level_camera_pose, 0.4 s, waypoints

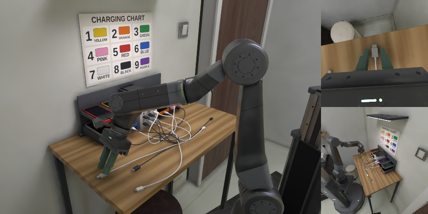R -178 504 620, -37 87 -33, -66 0 75, 26. Camera 1384, 1 41 91, 100 -2 0
R456626405463587467434500575026

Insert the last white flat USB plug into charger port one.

R456630405462587467434500575000
